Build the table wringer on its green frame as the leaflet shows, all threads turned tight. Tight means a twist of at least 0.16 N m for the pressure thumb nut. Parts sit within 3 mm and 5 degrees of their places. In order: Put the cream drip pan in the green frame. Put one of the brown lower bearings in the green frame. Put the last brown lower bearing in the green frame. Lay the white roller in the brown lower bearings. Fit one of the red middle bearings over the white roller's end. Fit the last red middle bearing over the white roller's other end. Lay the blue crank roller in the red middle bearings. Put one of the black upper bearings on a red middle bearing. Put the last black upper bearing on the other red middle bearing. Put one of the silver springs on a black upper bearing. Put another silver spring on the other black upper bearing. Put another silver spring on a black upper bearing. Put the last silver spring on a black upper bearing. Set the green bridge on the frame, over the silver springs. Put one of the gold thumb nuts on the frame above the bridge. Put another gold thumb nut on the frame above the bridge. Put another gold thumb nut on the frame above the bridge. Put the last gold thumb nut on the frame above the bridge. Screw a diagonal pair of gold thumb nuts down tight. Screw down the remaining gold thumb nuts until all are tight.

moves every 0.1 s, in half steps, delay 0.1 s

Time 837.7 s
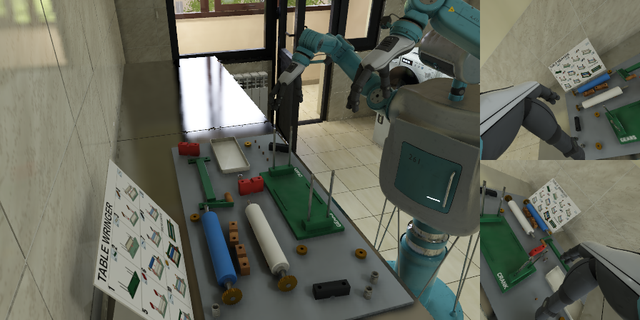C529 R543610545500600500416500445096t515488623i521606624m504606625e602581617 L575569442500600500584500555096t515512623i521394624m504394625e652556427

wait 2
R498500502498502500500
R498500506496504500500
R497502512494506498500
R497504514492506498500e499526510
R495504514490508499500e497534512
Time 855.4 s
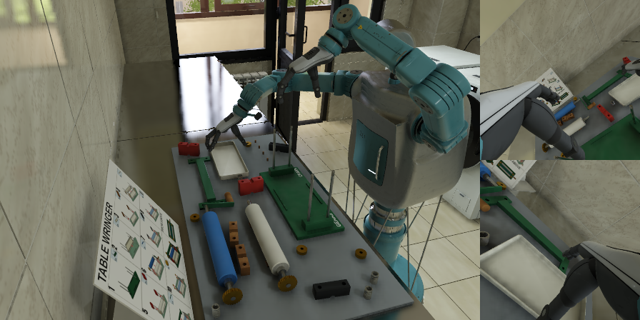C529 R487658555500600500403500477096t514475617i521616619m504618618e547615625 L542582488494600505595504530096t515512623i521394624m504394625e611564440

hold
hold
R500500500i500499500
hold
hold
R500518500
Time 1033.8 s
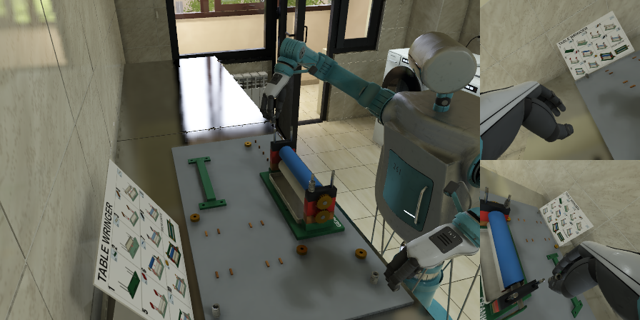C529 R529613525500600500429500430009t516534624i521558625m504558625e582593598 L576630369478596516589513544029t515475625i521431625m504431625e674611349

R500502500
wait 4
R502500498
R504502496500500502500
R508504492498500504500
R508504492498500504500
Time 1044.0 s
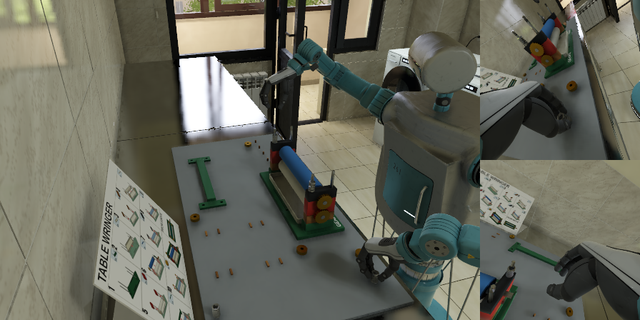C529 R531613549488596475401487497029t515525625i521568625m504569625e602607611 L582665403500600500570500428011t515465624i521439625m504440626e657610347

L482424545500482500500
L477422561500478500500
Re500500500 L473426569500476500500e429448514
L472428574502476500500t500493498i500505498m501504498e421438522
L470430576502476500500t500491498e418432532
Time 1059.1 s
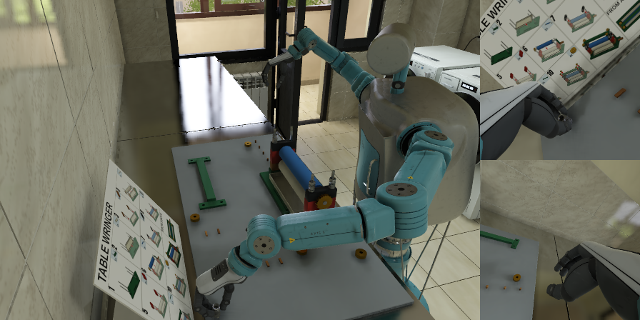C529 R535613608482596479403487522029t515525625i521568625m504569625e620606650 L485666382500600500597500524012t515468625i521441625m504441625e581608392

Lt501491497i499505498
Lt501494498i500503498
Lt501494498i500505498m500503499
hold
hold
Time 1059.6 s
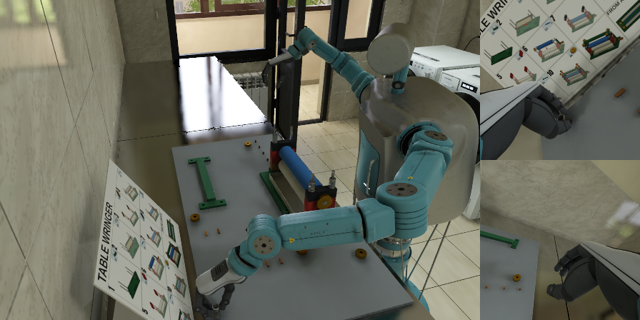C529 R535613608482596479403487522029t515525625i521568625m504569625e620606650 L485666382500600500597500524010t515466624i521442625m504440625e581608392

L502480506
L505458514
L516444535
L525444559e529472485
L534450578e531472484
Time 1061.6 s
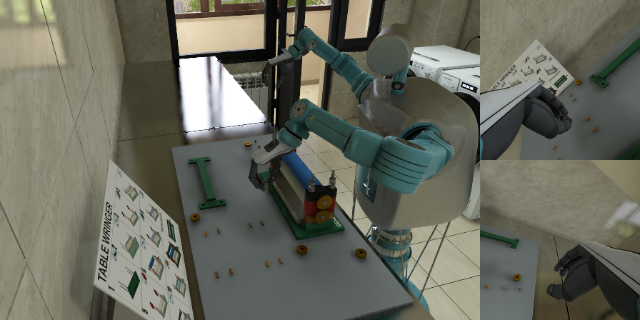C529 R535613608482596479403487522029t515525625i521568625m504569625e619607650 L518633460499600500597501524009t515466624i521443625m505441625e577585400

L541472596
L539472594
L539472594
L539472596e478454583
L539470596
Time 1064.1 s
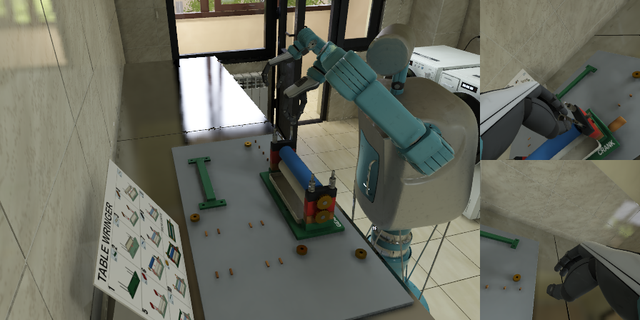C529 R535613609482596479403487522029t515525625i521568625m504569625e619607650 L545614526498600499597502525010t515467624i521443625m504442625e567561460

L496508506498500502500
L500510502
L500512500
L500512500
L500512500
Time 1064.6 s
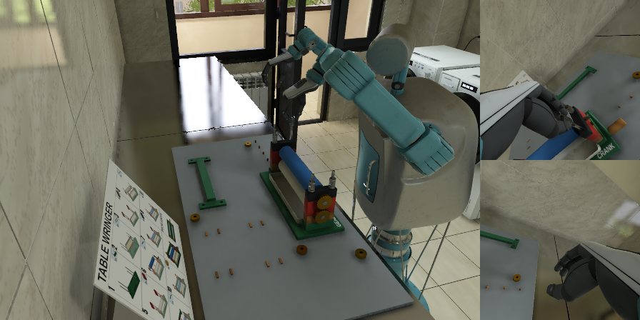C529 R535613608482596479403487522029t515525625i521568625m504569625e619607650 L544616528497600498597504525010t515467624i521443625m504441625e567562462

L500512500
L500510500
L500510500
L500512500
L500512500
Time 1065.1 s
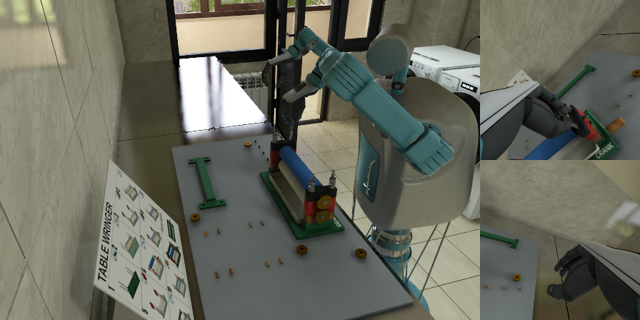C529 R535613608482596479403487522029t515525625i521568625m504569625e619607650 L544619528497600498597504525010t515467624i521443625m504441625e566563462

L500512500
L500512500
L500512500
L500512500
L500512500
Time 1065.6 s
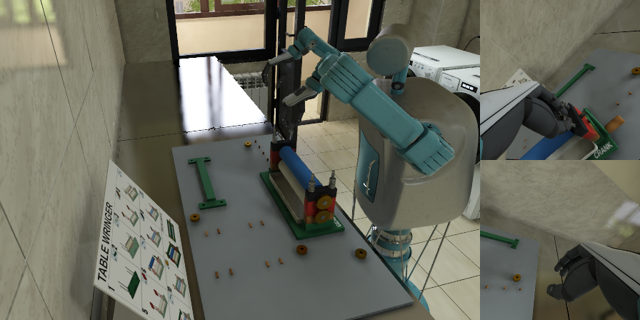C529 R535613608482596479403487522029t515525625i521568625m504569625e619607650 L544623528497600498597504525010t515467624i521443625m504441625e565564463

L500510500
L500510500
L500512500
L500512500
L500512500
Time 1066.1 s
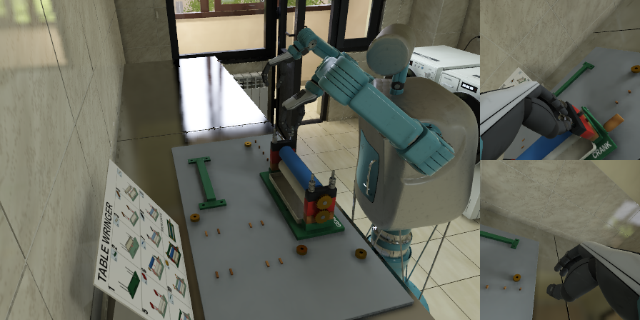C529 R535613608482596479403487522029t515525625i521568625m504569625e619607650 L544626528496600498597504525010t515467624i521443625m504441625e564565463

L502512500
L500512500
L500512500
L500510500
L500510500
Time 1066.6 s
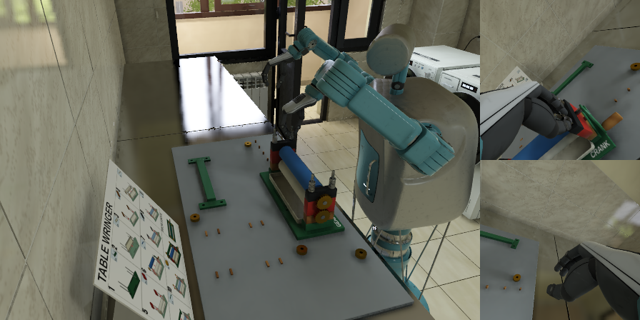C529 R535613608482596479403487522029t515525625i521568625m504569625e619607650 L544629528497600498597504525010t515467624i521443625m504441625e563566464

hold
Lm500502500
hold
hold
Lt500496499i500503499m500501499
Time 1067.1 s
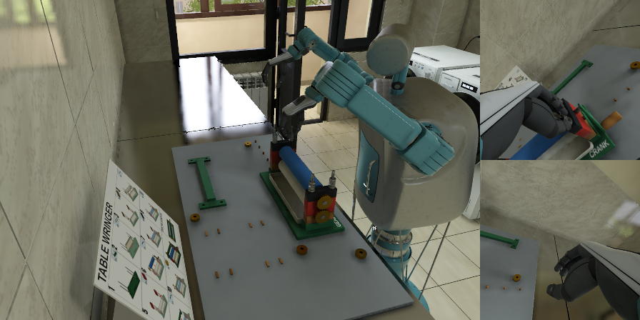C529 R535613608482596479403487522029t515525625i521568625m504569625e619607650 L544630528497600498597504525010t515467624i521443625m504441625e563567464

Lt500499500i500501500m500500499
Lt500501500i500499500m500499500
Lt500502500i500498500m500498500
Lt500502500i500498500m500497500
Lt500503500i500497500m500497500
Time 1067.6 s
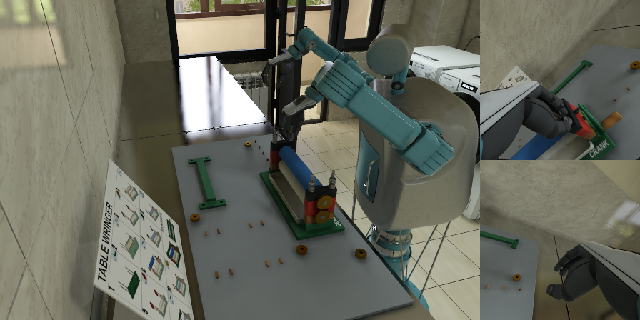C529 R535613608482596479403487522029t515525625i521568625m504569625e619607650 L544630528497600498597504525013t515469624i521441625m504440625e563567464

L500502500t500507500i500491500m500493500
Lt501505500
Lm500495500
hold
hold
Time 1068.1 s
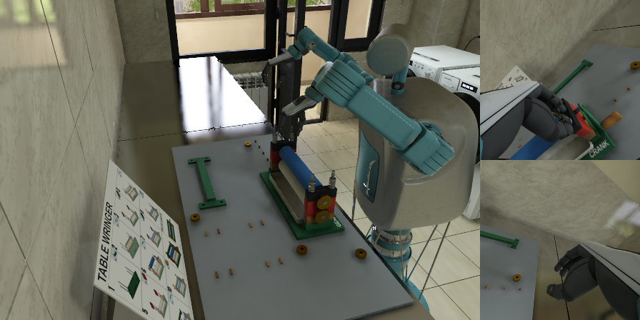C529 R535613608482596479403487522029t515525625i521568625m504569625e619607650 L544630528497600498597504525027t515475624i521432625m504432625e563567464

hold
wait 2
R487508483t500495500i500505501m500504500 L500478502
R474516465500498500500t500491500i500509501m500508500 L502456502e516478495
R459526444502494498500i500508500 L500438500e522470493
R448532431504492496500 L502430498
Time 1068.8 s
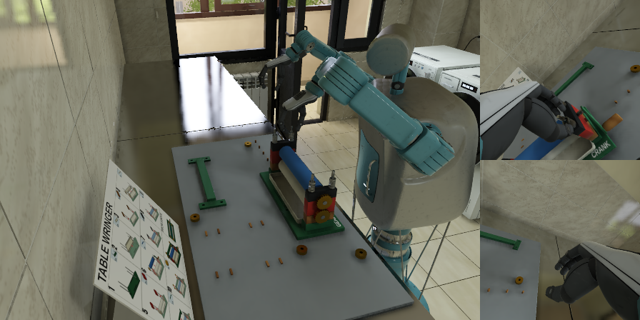C529 R531615604482596479403487521040t515519625i521575626m504574625e616605650 L545624528497600498597504525028t515475624i521432625m504431625e564565463

R440536421506490496500 L499438490
R438538419506488496500 L497456474502500502500
R438536417506488496500 L493472446504502502500
R440536417506488496500 L492480422504502504500
R438538417506488498500e417484450 L489490404506502504500
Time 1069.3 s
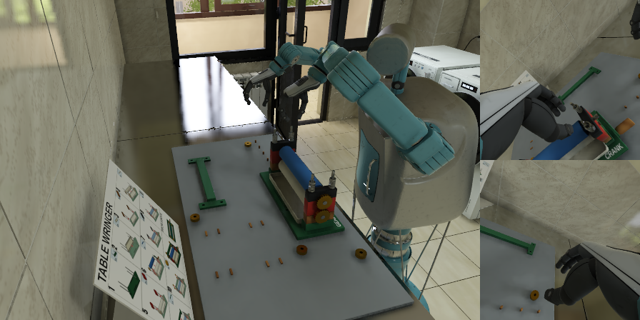C529 R516625583489598483401491511046t515516625i521577625m504577625e595599643 L544612520495600500597505524028t515475624i521432625m504431625e568560455

R438538419506488498500e421484448 L487496397506502504500
R440536419506488498500 L487502395506502504500e522520381
R440536417508488498500 L489502394506502506500
R440536419508488498500 L489502394506502506500
R438538419506488498500 L489502394504502504500
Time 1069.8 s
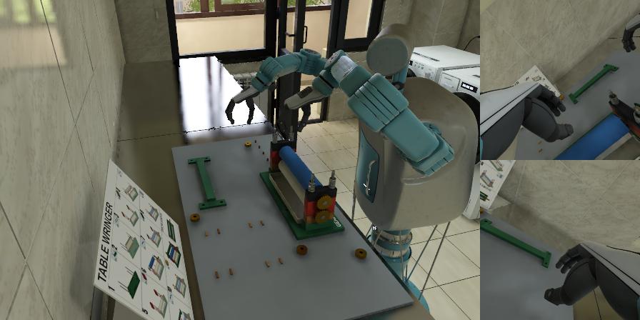C529 R499635561494599489400494499046t515516625i521577625m504577625e573596627 L540611493491599507597508522028t515475624i521432625m504431625e572565425

R438538419506488498500 L489502394504502504500
R440536417506488498500 L489502394506502504500
R440536417506488500500 L489504394506502504500e569562406
R438538419506488500500 L487504395506502504500
R438540421508488500500 L487502395506502504500
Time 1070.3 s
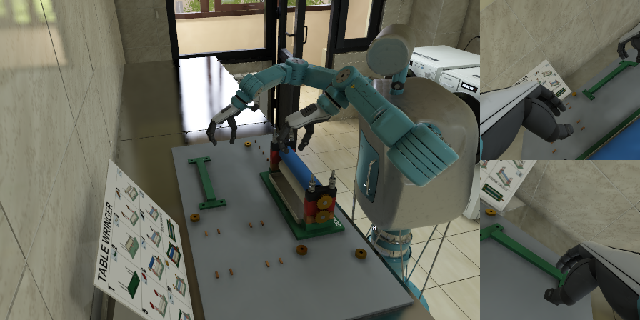C529 R483645539498600494401497487046t515516625i521578625m504577625e557599605 L537612465487598513597510521028t515475624i521432625m504431625e586580397

R440542421508488500500e470520385 L487502393506502504500
R446548429506488500500 L489502392506502504500
R457550442504490500500 L489502394506502506500
R472546465 L489502404506502506500
R485538485502498502500 L490502414504502504500
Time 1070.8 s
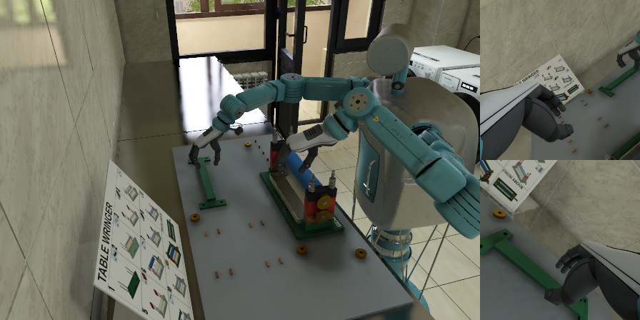C529 R470657521501600500403501477046t515516625i521578625m504577625e550606576 L533612437483597519597513519028t515475624i521432625m504431625e606599382

R494522496 L493500434
L496500454
L497500478500500500500
hold
L500500500
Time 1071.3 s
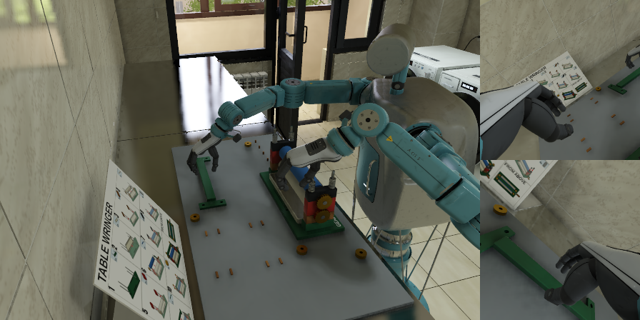C529 R468661520500600500403500477046t515516625i521578625m504577625e550610571 L532612424483596521597513518028t515475624i521432625m504431625e615606379

hold
hold
R500518500
R498534500
R498540498500498498500
R498532498
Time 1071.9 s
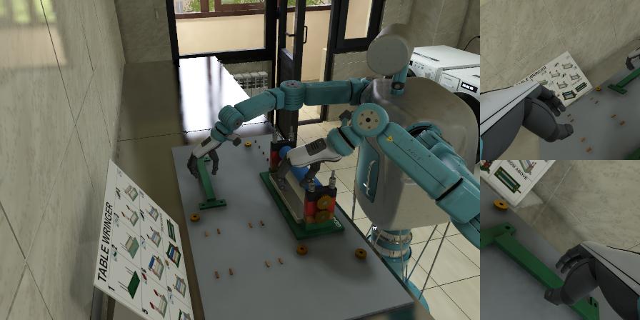C529 R468666520500600500403500477046t515516625i521578625m504577625e550612571 L532612424483596521597513519028t515475624i521432625m504431625e615606379

R500520498
hold
hold
Rt500505500i500497500m500497500
Rt500510500i500492500m500492500
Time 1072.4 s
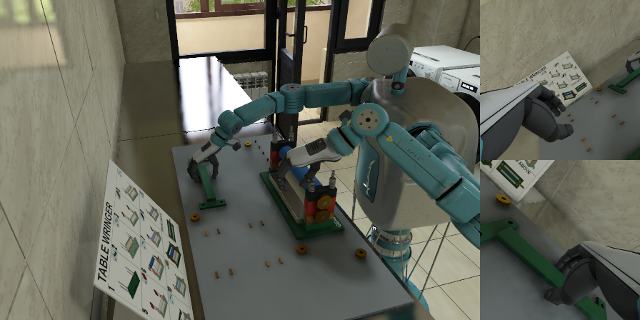C529 R468669520501600500403501476046t515516625i521577625m504577625e550615569 L532612424483596521597513519028t515475624i521432625m504431625e615606379

Rt500514500i500488500m500488500
Rt500512500i500488500m500488500
Rt500501500i500499500m500500499
Rt501511496i499495498m500498498
Rt503522492i499489496m500495497
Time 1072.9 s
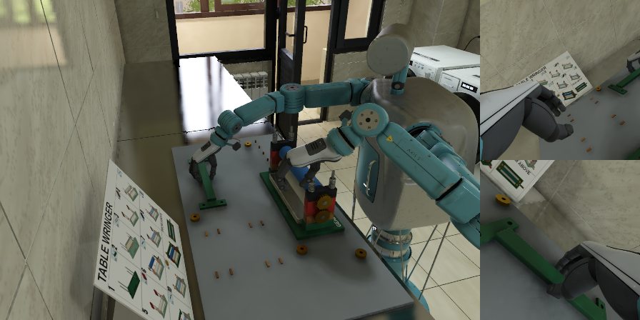C529 R468669520501600500403501476027t515526625i521568626m504568625e550614569 L532612424483596521597513519028t515475624i521432625m504431625e615606379

Rt503527490i499484495m500492497
hold
Rt503526491i499482495m501489497
Rt503526490i499482494
hold
Rt503527490
R500496500
R500478500
R500454500
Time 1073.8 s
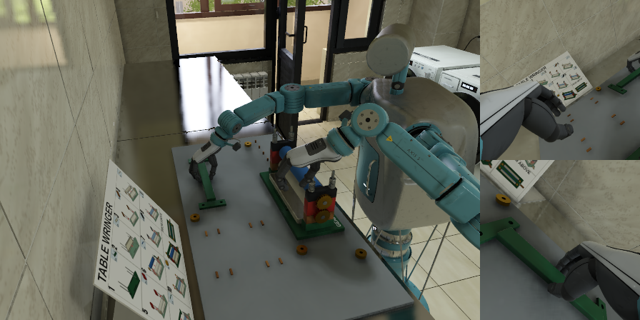C529 R468669520501600500403501476024t515528624i520567625m504567625e550614569 L532612424483596521597513519028t515475624i521432625m504431625e615606379

R504424496
R507402490
R515396479e506442494
R522400467e509442486
R532410454e511448479
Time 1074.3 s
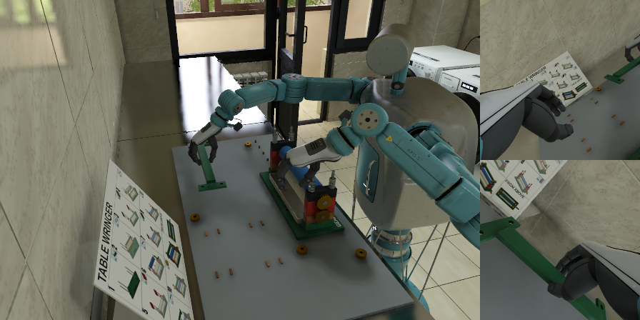C529 R470648517500600500403500476024t515528624i520567625m504567625e550605570 L532612424483596521597513519028t515475624i521432625m504431625e615606379

R543420442e513456477
R557434437e511458483
R569442440e512458495
R580452452500500500500e511460511 Le504498500
R586454460e511460515
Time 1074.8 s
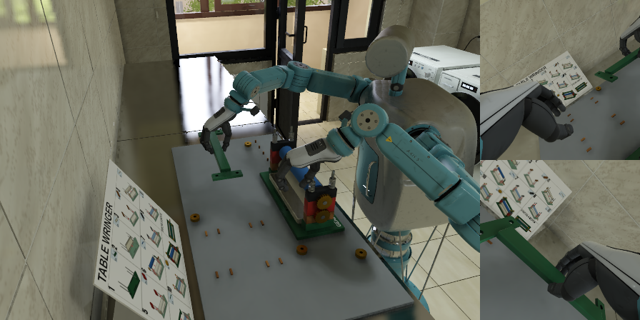C529 R484630502500600500403500476024t515528624i520567625m504567625e552593565 L532613424483596521597513519028t515475624i521432625m504431625e614607379

R594458467e513460519
R597464473e511466517
R597466477e515462517
R601468481e515464511
R603468485e516464509
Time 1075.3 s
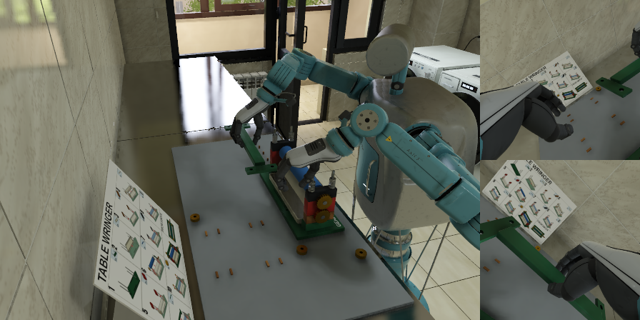C529 R509621494500600500403500476024t515528624i520567625m504567625e555582570 L532613424483596521597513519028t515475624i521432625m504431625e615606379

R601468485500498498500e516466503
R601472485t502527490e518466499
R601474485e520466493
R593482485500500500500e517472489
R579490488e515476487 L500500500
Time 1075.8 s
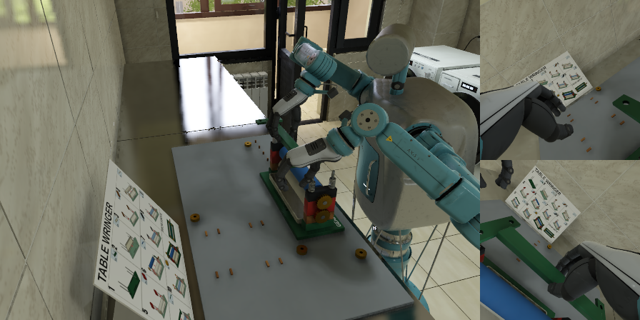C529 R536614490500600500403500475024t515528624i520567625m504567625e560573570 L532612424483596521597513519028t515475624i521432625m504431625e615606379

R554502491e510486492
R530512494
R512512497
hold
hold
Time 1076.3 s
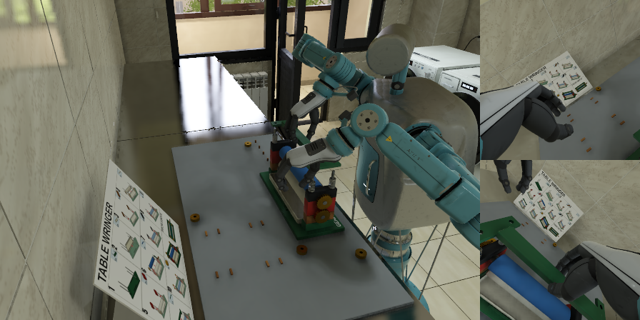C529 R547616488500600500403500476024t515528624i520567625m504567625e562570568 L532613424483596521597513519028t515475624i521432625m504431625e615606379

hold
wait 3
R500498500
R500504500502498500500
R500508500
R502510500502498502500
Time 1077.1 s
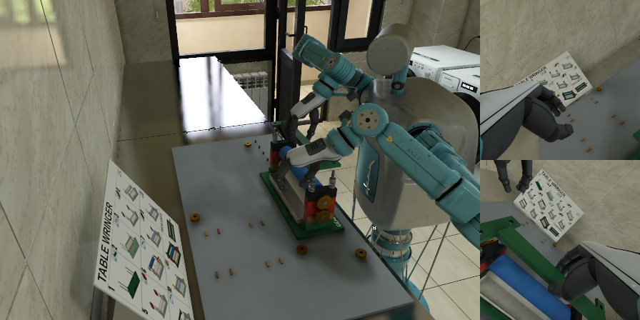C529 R547616488500600500403500475024t515528624i520567625m504567625e562571568 L532612424483596521597513519028t515475624i521432625m504431625e615606379

R502508500502498502500
R500508500
R500508500
R500508500t501527490i500483494m500490496
R502508500
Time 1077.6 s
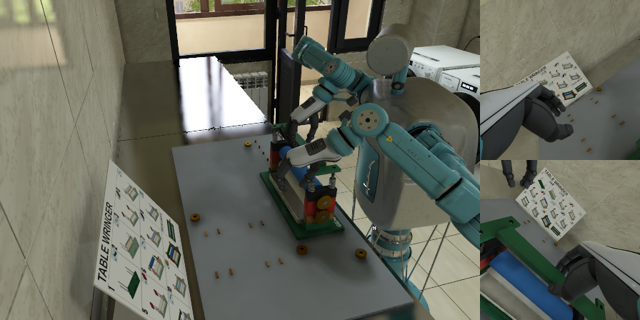C529 R547619488499600502403500474024t515528624i520567625m504567625e561572567 L532612424483596521597513519028t515475624i521432625m504431625e615606379

R500508500
R500510500
R500510500
R500508500
R500508500
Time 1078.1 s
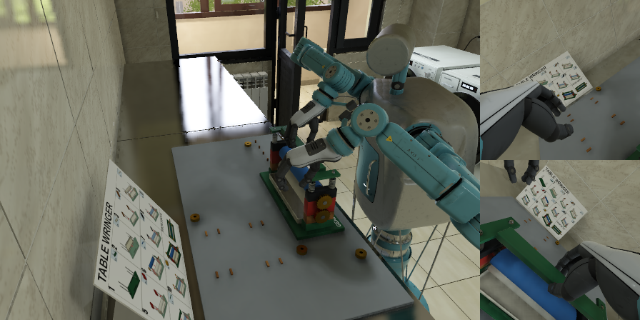C529 R547623488499600502403500474024t515528624i521567625m504567625e560573567 L532612424483596521597513519028t515475624i521432625m504431625e615606379

R500508500
R502508500
R502506500
R500506500
R500502500
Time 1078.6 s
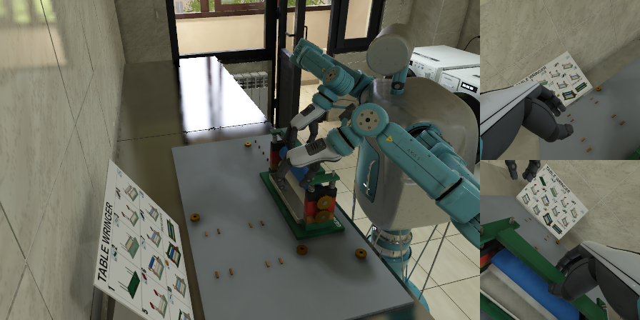C529 R547625488499600502403500474024t515528624i521567625m504567625e560574567 L532612424483596521597513519028t515475624i521432625m504431625e615606379

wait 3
R500502500t500517495i500490497m500494498
Rt500503500i500498500m500499500
Rt500499500i500501500m500501500
Rt500499500i500501500m500501500
Rt500499500i500502500m500502500
Rt500498500i500502500m500503500
Rt500496500i500504500m500504500
Ri500502500m500502500
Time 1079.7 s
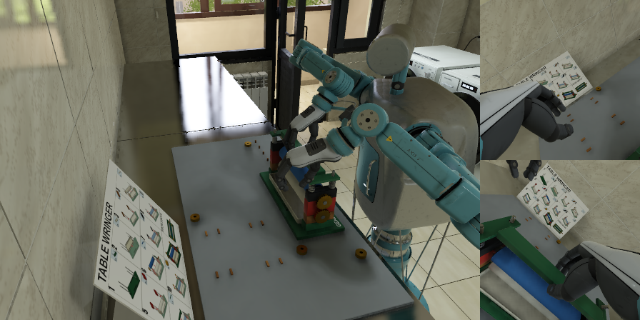C529 R547626488499600502403500474030t515525625i521570625m504570625e559575567 L532612424483596521597513519028t515475624i521432625m504431625e615606379

hold
Ri500499500
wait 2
Rt501500500 Lt500501500i500499500
Ri500501500 Lt499507501i499491502m500506496
Lt499519502i497478502m501521481
